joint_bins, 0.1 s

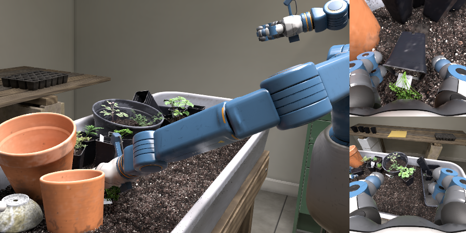R joints 11 31 52 126 10 -20 43, 448 146 406, 55 77 -31, 81 -59 -4, 78, tips 0 -51 116, 15 49 117, -15 49 117. L joints 125 75 72 88 -29 18 15, 239 700 45, 77 22 -60, 24 -97 -4, 79, tips 0 52 116, 15 -50 117, -15 -50 117. Torso joints 222. Camera -673 929 455, 89 -39 -25, -39 -92 6

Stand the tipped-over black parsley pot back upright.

128 128 128 128 128 128 128 175 128 128 128 128 128 128 128 128 128 127 130 128 126 128 129 126 177 128 128 128 128 128 128 128 128 128 128
